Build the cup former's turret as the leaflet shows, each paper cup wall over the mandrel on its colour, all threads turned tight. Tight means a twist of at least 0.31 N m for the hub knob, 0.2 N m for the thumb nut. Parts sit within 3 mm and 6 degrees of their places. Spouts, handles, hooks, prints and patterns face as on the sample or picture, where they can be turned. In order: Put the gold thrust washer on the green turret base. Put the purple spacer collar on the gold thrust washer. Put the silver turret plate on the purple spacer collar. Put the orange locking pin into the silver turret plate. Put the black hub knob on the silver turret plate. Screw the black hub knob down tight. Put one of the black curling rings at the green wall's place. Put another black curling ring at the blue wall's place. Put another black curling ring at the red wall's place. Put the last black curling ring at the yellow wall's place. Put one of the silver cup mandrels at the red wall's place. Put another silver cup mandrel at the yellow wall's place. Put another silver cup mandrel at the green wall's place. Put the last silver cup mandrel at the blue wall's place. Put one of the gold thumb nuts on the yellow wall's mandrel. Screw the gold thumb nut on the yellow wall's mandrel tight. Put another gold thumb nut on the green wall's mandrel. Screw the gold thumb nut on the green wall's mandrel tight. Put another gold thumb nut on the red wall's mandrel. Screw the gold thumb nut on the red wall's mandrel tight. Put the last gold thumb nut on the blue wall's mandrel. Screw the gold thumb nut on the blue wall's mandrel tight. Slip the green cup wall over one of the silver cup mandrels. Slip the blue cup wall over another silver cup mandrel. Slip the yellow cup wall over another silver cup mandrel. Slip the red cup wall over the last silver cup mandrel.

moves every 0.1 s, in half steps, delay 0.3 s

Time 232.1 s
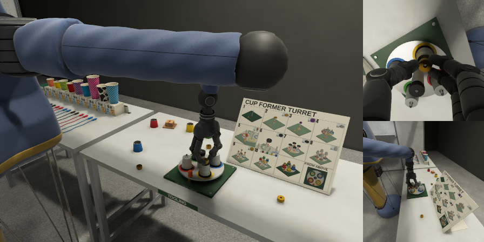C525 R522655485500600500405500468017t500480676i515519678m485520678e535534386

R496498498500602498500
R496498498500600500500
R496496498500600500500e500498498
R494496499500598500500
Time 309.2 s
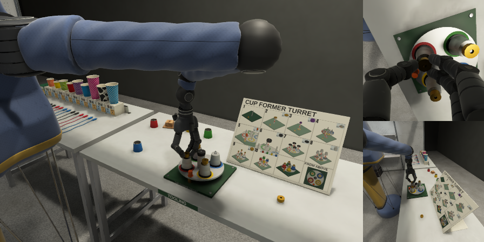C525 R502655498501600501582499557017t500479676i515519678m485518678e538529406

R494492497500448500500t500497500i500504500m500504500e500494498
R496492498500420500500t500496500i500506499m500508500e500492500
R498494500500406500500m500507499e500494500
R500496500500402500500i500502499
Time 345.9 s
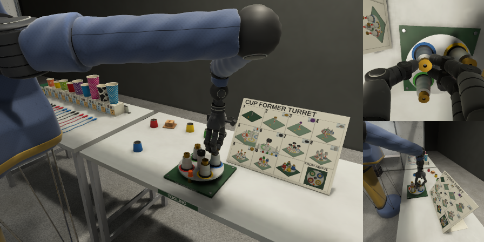C525 R535654505499600498441498420018t500480675i515520677m485519678e538522410

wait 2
R498496500500502500500
R498496500500512498500t500509498i500492498m500491497
R498498500500546498500
R498498498500578498500t500509497m500490497
R498498498500594498500e501510492
R498498498498598498500
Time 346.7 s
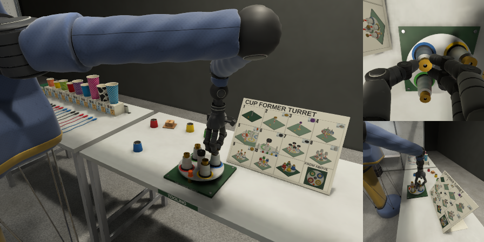C525 R535654505499600498435498424018t500480676i515520678m485519678e538522410

R498498498498598498500
R497498496498596498500
R497498496500598498500
R496498498500598498500
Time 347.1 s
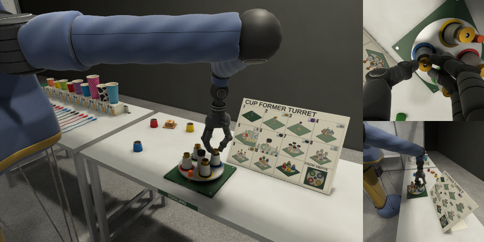C525 R535654505499600498401499483017t500480676i515520678m485519678e538524409

R496498498498598498500e500506498
R496498498498598500500
R494498497498596500500
R494498497498598498500e500510498
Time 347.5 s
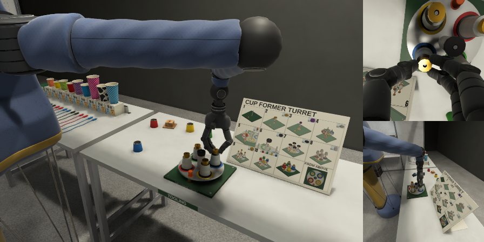C525 R535654504499600499415500552017t500480676i515520678m485519678e538528406

R494498497498600498500
R494498497500598498500
R494498499500598498500e500508496
R494498499498598498500
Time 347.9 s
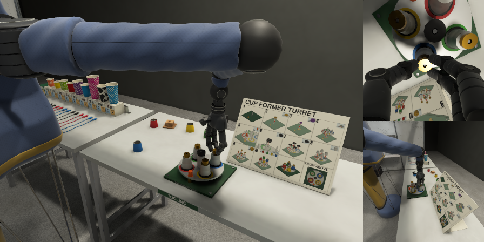C525 R535654504499600498470501596017t500479676i515519678m485518678e538529406

R494498501498598500500
R492498501498598500500
R494498501498598498500
R494498501498596498500
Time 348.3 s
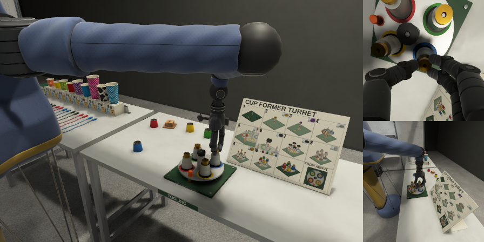C525 R534654504499600499541502591017t500479676i515519678m485518678e538531405

R494498501500578498500
R494498501500542500500e500498500
R494498501500512500500
hold
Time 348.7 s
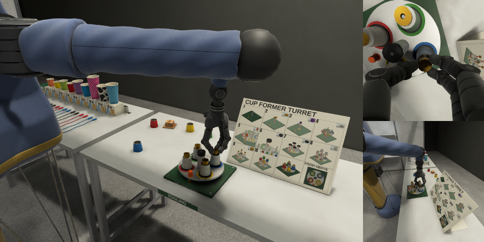C525 R534654504499600498590501543017t500479676i515519678m485518678e538534405

hold
R498496500500500500500
hold
hold
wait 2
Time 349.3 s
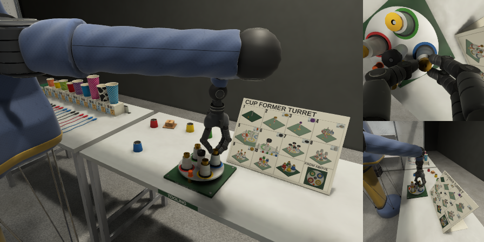C525 R534655504499600499595501532017t500479676i515519678m485518678e538533405

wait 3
R496496500500498500500t500508497i500495498m500494497
R494496499500494500500t500503499i500498499m500498499
R496494500502486498500t500499500i500501500m500501500
R496492498504476499500t500497500i500502500m500502500
R498492498502448500500t500497500i500503500m500503500
R498494498500420500500t500496500i500504500m500504500
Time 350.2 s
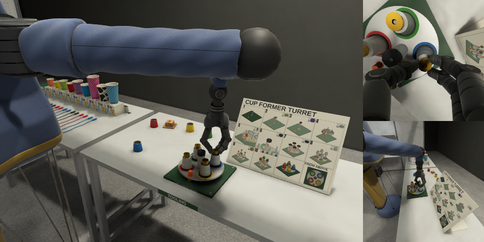C525 R534654504499600499594501534018t500479676i515520678m485519678e538533405

R498496498500406500500m500506500e500492500
R500496498500402500500t500497500
R500496498500402500500m500502500
R500498498500404500500e500490502
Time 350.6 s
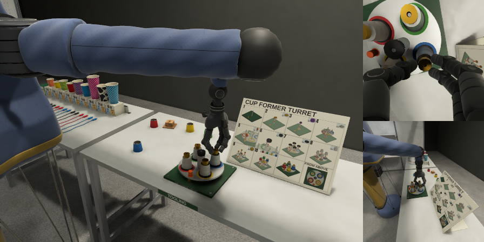C525 R534654504500600500576500565025t500476676i515524678m485522678e538533403

R500498498500404500500
R500496500500404498500
R498498500500402500500
R500496500500404500500e502490502
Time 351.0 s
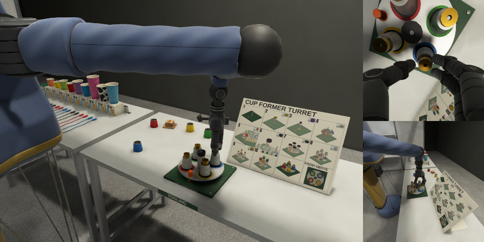C525 R534654504500600500514500599031t500473676i515526678m485526678e538531403

R500496500500402500500
R500496502500404500500
R498496502500404500500e501490504
R498496504500404500500
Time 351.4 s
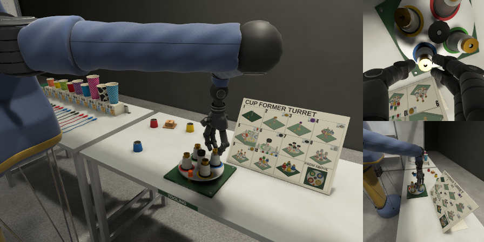C525 R535654504500600500446500584031t500473676i515526678m485526678e538529404

R498494504500402498500
R498496502500402498500
R498496502500404500500e501490504
R496498501500404500500
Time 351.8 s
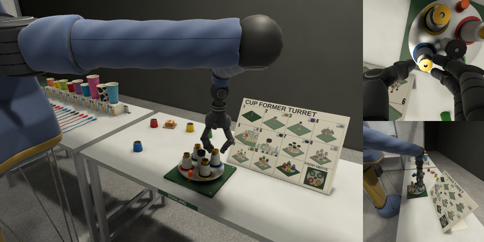C525 R535654504500600500404500528031t500473676i515526678m485526678e538527405

R496498503500404500500
R496498501500402500500e499492506
R496494501500402500500
R494496499500404500500
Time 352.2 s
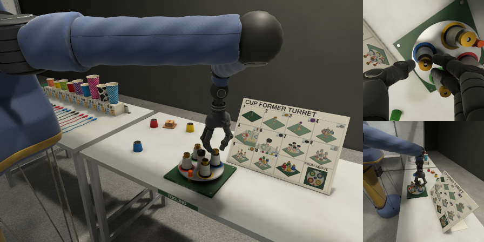C525 R535653505500600500409500458031t500473676i515526678m485526678e538525406

R494496501500404500500e501486506
R494498499500404500500
R494498499500402500500
R494500499500404500500e499494506
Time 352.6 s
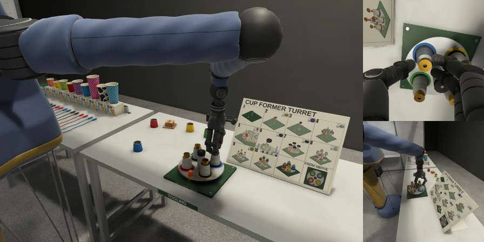C525 R535654505500600500459500409031t500473676i515526678m485526678e538523407

R494496499502402500500
R494496497500402500500
R497496496500402500500e499488506
R496498498500404500500
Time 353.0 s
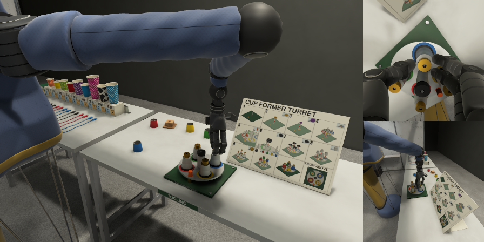C525 R534654505500600500529500404031t500473676i515526678m485526678e538520409

R496498498500404500500
R496498498500408500500e500488502
R496498498500436500500
R496496498500472500500
